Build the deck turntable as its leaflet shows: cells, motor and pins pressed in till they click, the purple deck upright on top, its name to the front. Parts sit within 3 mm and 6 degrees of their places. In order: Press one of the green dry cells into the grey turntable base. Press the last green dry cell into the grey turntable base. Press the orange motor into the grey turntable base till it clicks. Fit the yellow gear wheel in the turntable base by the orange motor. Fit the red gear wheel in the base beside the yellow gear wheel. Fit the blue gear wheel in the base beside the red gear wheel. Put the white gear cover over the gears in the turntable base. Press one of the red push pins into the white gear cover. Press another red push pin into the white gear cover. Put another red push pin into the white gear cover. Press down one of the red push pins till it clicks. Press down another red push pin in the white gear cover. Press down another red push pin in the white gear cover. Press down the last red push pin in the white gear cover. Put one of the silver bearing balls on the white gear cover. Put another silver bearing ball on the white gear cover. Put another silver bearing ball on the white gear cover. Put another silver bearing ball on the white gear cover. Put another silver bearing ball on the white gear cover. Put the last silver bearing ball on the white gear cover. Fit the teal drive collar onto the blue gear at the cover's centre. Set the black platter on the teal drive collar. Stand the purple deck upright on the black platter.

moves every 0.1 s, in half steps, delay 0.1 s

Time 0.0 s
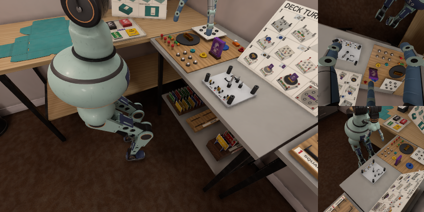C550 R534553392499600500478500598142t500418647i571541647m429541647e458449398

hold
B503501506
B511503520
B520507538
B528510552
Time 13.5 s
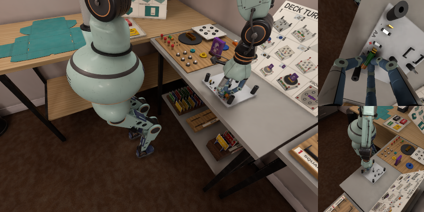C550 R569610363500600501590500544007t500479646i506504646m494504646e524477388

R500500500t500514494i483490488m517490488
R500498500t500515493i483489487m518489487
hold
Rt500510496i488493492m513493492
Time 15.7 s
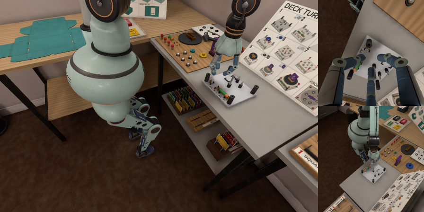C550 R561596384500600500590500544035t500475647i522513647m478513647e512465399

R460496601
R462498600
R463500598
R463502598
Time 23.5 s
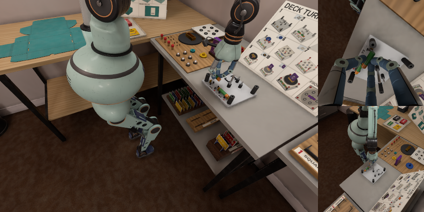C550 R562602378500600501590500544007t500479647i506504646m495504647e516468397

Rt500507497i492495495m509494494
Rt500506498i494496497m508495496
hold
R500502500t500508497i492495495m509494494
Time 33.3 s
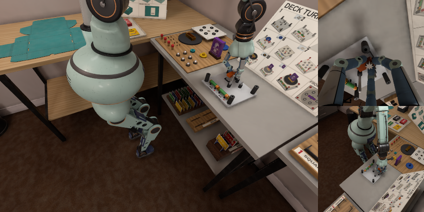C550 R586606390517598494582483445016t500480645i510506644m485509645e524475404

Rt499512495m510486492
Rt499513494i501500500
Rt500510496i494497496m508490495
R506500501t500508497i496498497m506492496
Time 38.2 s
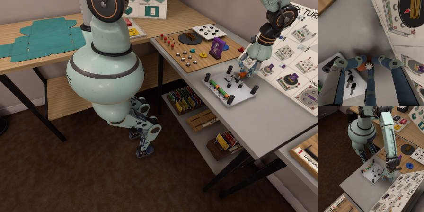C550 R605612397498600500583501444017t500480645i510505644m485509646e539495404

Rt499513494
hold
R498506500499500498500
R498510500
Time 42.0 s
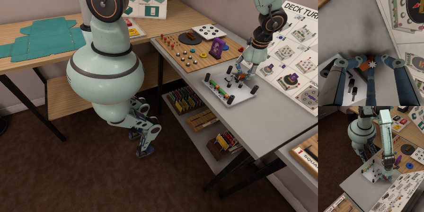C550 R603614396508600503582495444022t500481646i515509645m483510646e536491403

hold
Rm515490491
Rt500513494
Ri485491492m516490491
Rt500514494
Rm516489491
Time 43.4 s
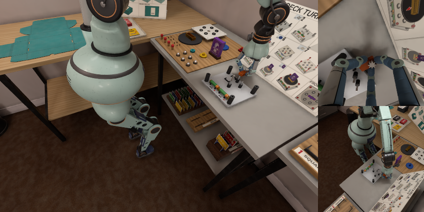C550 R600607395509600501582493444020t500482646i514508645m484510645e532484404

R430498475488500489500
R453524483491498494500m516488490
R481534492
R495526497498500500500
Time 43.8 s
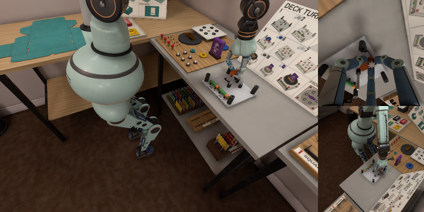C550 R587604390517598494582482445020t500482646i514508645m484510645e523475404

hold
hold
hold
R500508500502500500500
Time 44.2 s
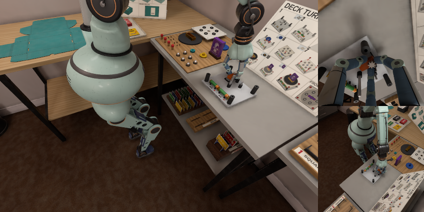C550 R586608389518598493582482445020t500481646i514508645m483509645e524476404

R498514500504498501500
R495510497t500515492i485491491
R493502496501500502500
R496502501498500510500
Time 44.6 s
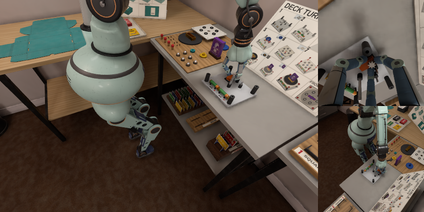C550 R586610389517598495582483446020t500481646i514508645m483509645e525477403

R501506504494502515500
R501506506495502513500
R499502506501500506500
R500502502513500507500
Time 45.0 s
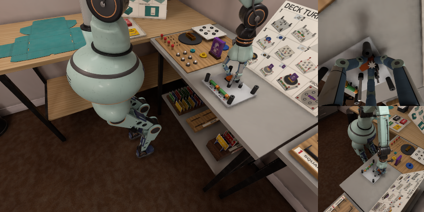C550 R585610389509599492583488445020t500482645i514509645m484510645e527479404

R503502497522500511500
R503502497517500508500
R502502499
hold
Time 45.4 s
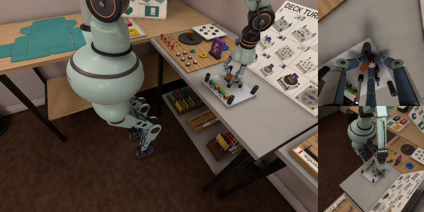C550 R585611389503600503583499445020t500482645i513509645m483510645e529481401

R500500498
hold
hold
Rt500510496i489492494m513490493
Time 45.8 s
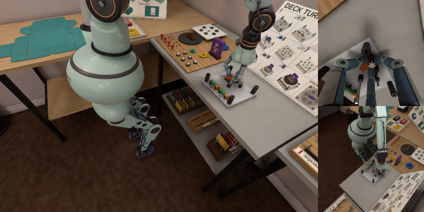C550 R586611389503600503583499445020t500482645i513509645m483510645e529481400

Rt500504499i496497498m505496498
R502500500500500502500t500499500i501501500m499501500
R503500503t500498499i502502500m498502500
R501496502495502503500
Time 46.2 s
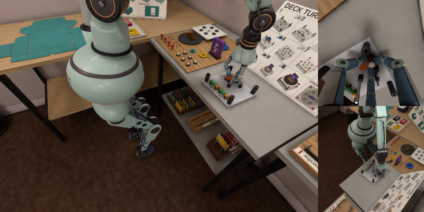C550 R586611389503600503583500445022t500480646i514509645m482510646e529481400

R500490500492502506500
R500490500
Ri502501500
Rt500498501i504501501m499500500
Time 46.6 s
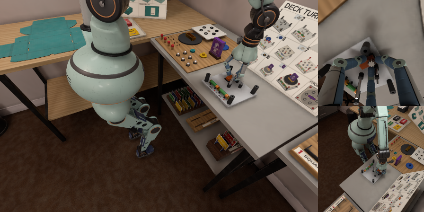C550 R586609389500600500583500444025t500479645i516510645m481511646e529481402

Rt500497502i504502502m498501501
Rt500502501i499499501m502499501
Ri498498501
R498500500t500505500i496497500m504498500
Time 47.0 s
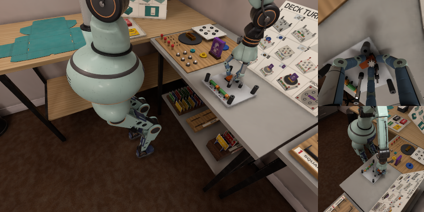C550 R586609389500600500583500444029t500478646i519511646m480512646e529481402

Rt500504500i496497500m504497500
Rt500499500i496498500m500499500
Ri496498500m499500500
Rt500505498i495497497m506496497
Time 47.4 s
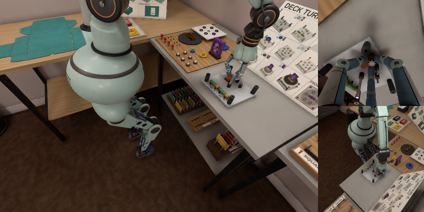C550 R586609389500600500583500444022t500480647i515508647m482511647e529481402

Rt500514495i486492492m516490492
R498502500t500514494i485491490m518489490
R498510500t500507497i491495495m509494495
R498520500i492496496
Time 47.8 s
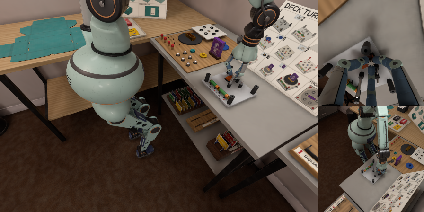C550 R586609389500600500583500444014t500486645i512506645m486510646e529481402

R498520500i491496495m509493495
R499516498t500506498i490495495m510492495
R499510498
R499502498i490494494m511492494
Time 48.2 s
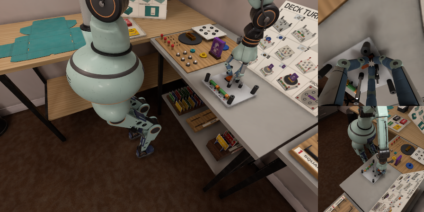C550 R586609389500600500583500444014t500486644i512507645m486510645e529482402

Rt500507497i488494493m512491493
Rt500508496i487493493m513491493
Rt500509496i486493492m514490492
Rt500510495i485492491m515489491
hold
Rt500505497i491496494m509493494
Rt500494500i503502499m498499499
Rt500487502i511507501m490504501
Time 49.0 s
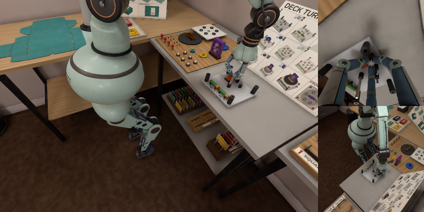C550 R586609389500600500583500444014t500486644i512506645m486510645e529481402

R496502499t500486503i512508502m488505502
Rt500489502i510506502m489505502
Rt500496501i504503501m496502501
Rt500500499i501501500
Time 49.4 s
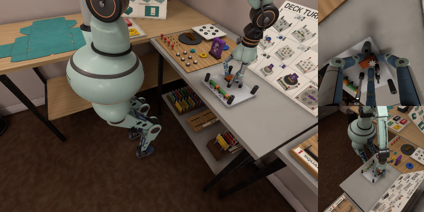C550 R585609389500600500583500444041t500471647i524514647m475514647e529481401

R502496500t500501500
R500478500t500501500
R494458501
R468448507500492500500
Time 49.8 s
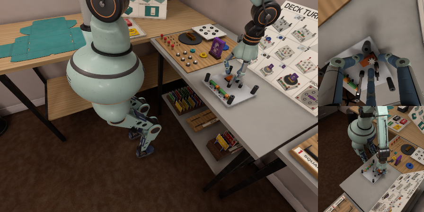C550 R585606389500600500583500444041t500472647i524514646m475514647e528480402

R441446515500484500500
R420452526500478500500
R411464537500472502500
R412476553500468502500
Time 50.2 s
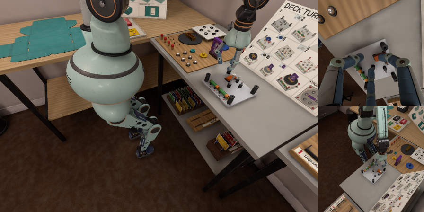C550 R572595394500600500589499455041t500472647i524514646m475514647e517469404

R423484566500464502500
R444492581500464502500
R464500594500464500500
R486512602502464500500
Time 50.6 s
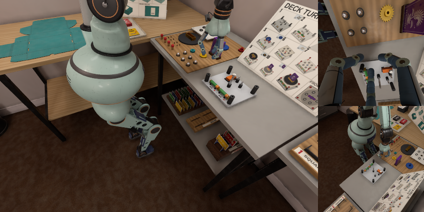C550 R557592409501600499598499480041t500472647i524514646m475514647e505460411

R504522604501466502500
R520536597501472502500
R527548586502476500500
R522552556502484499500
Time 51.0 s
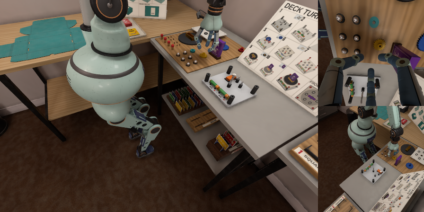C550 R559598431500600499600500504041t500472647i524514646m475514647e508463420

R514546530502492499500
R506528512
hold
hold
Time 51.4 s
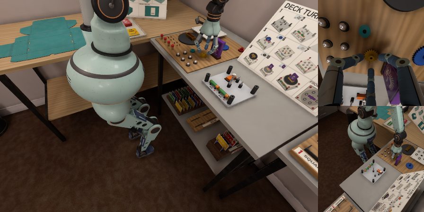C550 R561606437500600500600500510041t500472647i524514646m475514647e515470425

hold
R500510500t500505500i496497500m505497500
R500520502
R501522502t500505500i496497500m505497500
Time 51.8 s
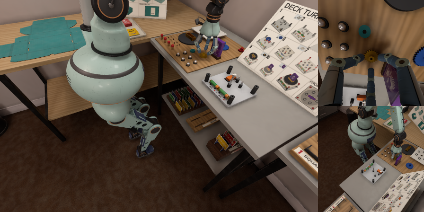C550 R561607437500600500600500510036t500475647i522513647m477513647e515470425

R500518502t500505500i496498500m505497500
R500510500t500505500i496498500m505497500
Rt500505500i496498500m505497500
R500500500t500505500i496498500m505497500
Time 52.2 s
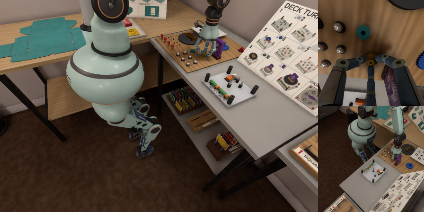C550 R561610437500600500600500510023t500481647i518510647m483510647e518473426

Rt500505500i496498500m505497500
Rt500505500i496497500m505497500
Rt500505500i496497500m506497499
Rt500501499i499499499m502499498
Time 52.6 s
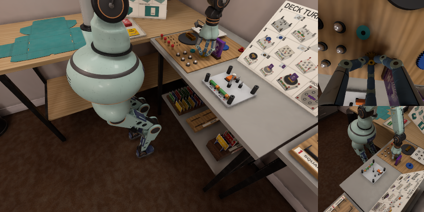C550 R561610437501600500600500510013t500486647i514508647m488507648e518473426

Rt500505497i494497496m507496496
Rt500509495i488494493m512493493
Rt500511494i486492492m514491491
R500496500
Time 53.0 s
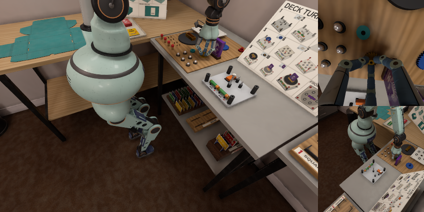C550 R561610437500600500600500510011t500487646i512508646m490506647e518473426

R500482498m513491492
R501462496
R508438483t500511495
R518426467
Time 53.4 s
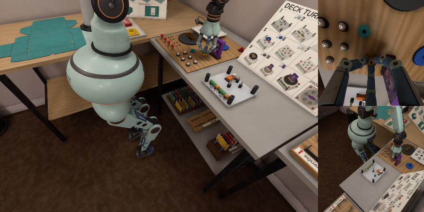C550 R561605436501600500600499510010t500487646i512507646m490506646e515470425

R529434447
R537452431
R542472419
R545486414
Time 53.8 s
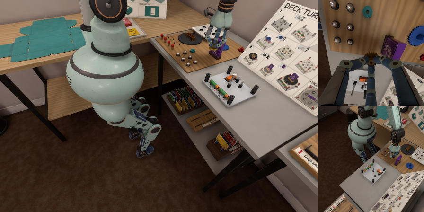C550 R568592423501600500600499510010t500487646i512507646m490506646e509464418

R545498414
R547506414
R547512412
R545518414
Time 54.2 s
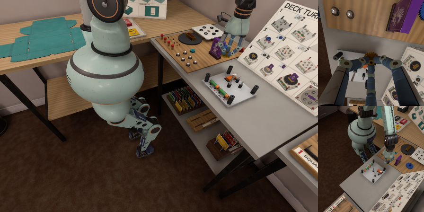C550 R578591404500600501600500510010t500487646i512507646m490506646e515467410

R542522415
R541526421i488492493m512491492
R533526440
R521522462
